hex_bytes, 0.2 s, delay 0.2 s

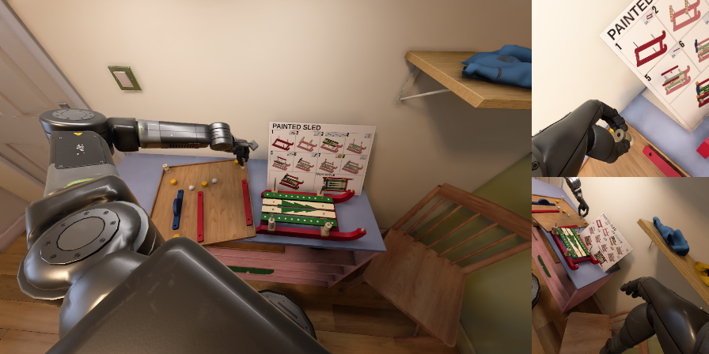R 600 249 91, 0 100 0, -35 0 94, 96, tips 15 -12 123, 21 106 124, 4 106 125, -13 107 122, -28 104 102. L -99 523 548, 0 100 0, -27 0 -96, 13, tips 15 -33 125, 24 -60 125, 6 -62 125, -10 -43 56, -22 -42 51. Base. Head 34 49. Camera 659, 0 75 66, 100 0 0

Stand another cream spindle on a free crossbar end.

7FB800802800800800000800800800800800800800800800800800800800800800AAF7DB7458088128C3FFF800800800800800800800800800800800800800800800800800800800800
